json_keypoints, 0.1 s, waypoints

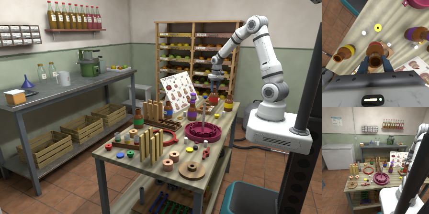R 453 -252 204, 0 0 -100, 69 72 0, 38. Base. Camera 135 1318 647, 42 -84 -35, -90 -45 0
{"arm": {"points": [453.4, -252.8, 323.8, 433.3, -273.1, 203.8, 473.0, -231.3, 203.9]}, "base": [0.0, 0.0, 0.000]}

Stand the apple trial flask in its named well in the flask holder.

{"arm": {"points": [480.6, -286.0, 324.2, 457.6, -295.6, 204.2, 503.0, -275.3, 204.2]}}
